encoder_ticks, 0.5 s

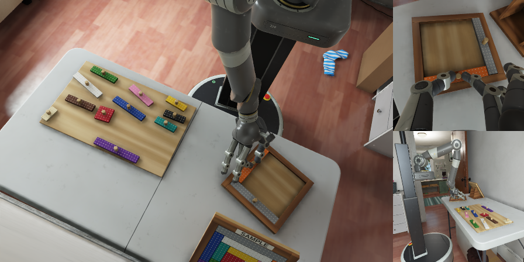R joints 30 65 15 134 -23 -44 57, 461 53 45, 43 40 -81, 74 -66 7, 12, tips 0 -19 176, 30 106 170, 0 17 179, -30 107 170. Torso joints 868. Camera 880 -147 1015, -43 -2 -90, -26 96 10
2388,2786,2217,3572,1790,1552,2700,12,0,-19,176,30,106,170,0,17,179,-30,107,170,868

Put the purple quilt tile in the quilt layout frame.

2421,2716,2234,3609,1760,1590,2717,24,0,-25,176,30,121,160,0,23,178,-30,122,159,868
